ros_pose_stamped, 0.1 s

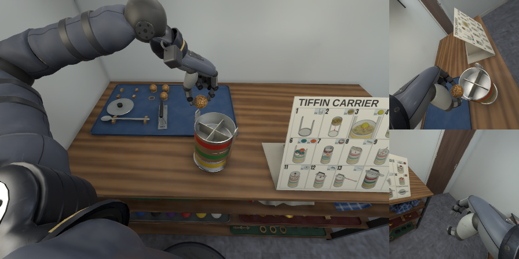R 208 -550 323, 35 -1 -94, 80 -52 30, 26, tips 15 26 124, 24 67 125, 6 67 125, -10 40 66, -21 39 59. L 445 206 253, 0 0 -100, -77 64 0, 20, tips 15 -23 125, 15 -71 126, 6 -44 66, -10 -41 60, -22 -41 54. Head 30 49. Camera 118 39 542, 57 33 -75, 50 -87 0
right_pose: {position: {x: 0.2078, y: -0.5497, z: 0.3233}, orientation: {x: 0.859, y: 0.480, z: 0.151, w: 0.092}}
right_gripper: {position: 0.0261}
right_thumb: {thumb_x: 0.0151, thumb_y: 0.0258, thumb_z: 0.1240}
right_index: {index_x: 0.0240, index_y: 0.0667, index_z: 0.1254}
right_middle: {middle_x: 0.0060, middle_y: 0.0671, middle_z: 0.1250}
right_ring: {ring_x: -0.0101, ring_y: 0.0402, ring_z: 0.0661}
right_little: {little_x: -0.0212, little_y: 0.0389, little_z: 0.0592}
left_pose: {position: {x: 0.4449, y: 0.2065, z: 0.2526}, orientation: {x: -0.424, y: 0.906, z: 0.000, w: 0.001}}
left_gripper: {position: 0.0197}
left_thumb: {thumb_x: 0.0153, thumb_y: -0.0227, thumb_z: 0.1246}
left_index: {index_x: 0.0147, index_y: -0.0708, index_z: 0.1256}
left_middle: {middle_x: 0.0064, middle_y: -0.0439, middle_z: 0.0663}
left_ring: {ring_x: -0.0100, ring_y: -0.0411, ring_z: 0.0596}
left_little: {little_x: -0.0219, little_y: -0.0408, little_z: 0.0540}
head: {pan: 0.520, tilt: 0.849}

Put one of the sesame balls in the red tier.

right_pose: {position: {x: 0.2079, y: -0.5499, z: 0.3231}, orientation: {x: 0.859, y: 0.480, z: 0.151, w: 0.092}}
right_thumb: {thumb_x: 0.0150, thumb_y: 0.0254, thumb_z: 0.1238}
right_index: {index_x: 0.0244, index_y: 0.0662, index_z: 0.1253}
right_middle: {middle_x: 0.0061, middle_y: 0.0668, middle_z: 0.1258}
right_ring: {ring_x: -0.0101, ring_y: 0.0403, ring_z: 0.0660}
right_little: {little_x: -0.0212, little_y: 0.0392, little_z: 0.0590}
left_pose: {position: {x: 0.4268, y: 0.1602, z: 0.2398}, orientation: {x: -0.403, y: 0.915, z: 0.000, w: 0.002}}
left_gripper: {position: 0.0049}
left_thumb: {thumb_x: 0.0152, thumb_y: -0.0292, thumb_z: 0.1235}
left_index: {index_x: 0.0154, index_y: -0.0642, index_z: 0.1246}
left_middle: {middle_x: 0.0063, middle_y: -0.0439, middle_z: 0.0663}
left_ring: {ring_x: -0.0101, ring_y: -0.0408, ring_z: 0.0601}
left_little: {little_x: -0.0214, little_y: -0.0403, little_z: 0.0545}
